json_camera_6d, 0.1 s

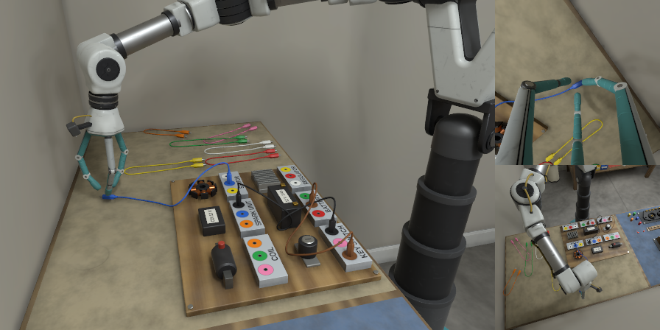R -342 51 898, -14 89 43, -53 -44 73, 28, tips 0 -22 200, 15 9 200, -19 11 200. Base. Camera 474, 0 -90 -44
{"arm": {"position": [-0.342, 0.051, 0.898], "rotation": [-0.839, 0.123, -0.531, -0.525, -0.441, 0.728], "gripper": 0.028, "thumb": [0.000, -0.022, 0.200], "index": [0.015, 0.009, 0.200], "middle": [-0.019, 0.011, 0.200]}, "base": [0.000, 0.000, 0.000]}

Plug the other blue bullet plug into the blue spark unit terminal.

{"arm": {"position": [-0.339, 0.062, 0.914], "rotation": [-0.881, 0.083, -0.466, -0.449, -0.462, 0.765], "gripper": 0.028, "thumb": [0.000, -0.022, 0.199], "index": [0.015, 0.009, 0.199], "middle": [-0.019, 0.011, 0.200]}, "base": [0.000, 0.000, 0.000]}
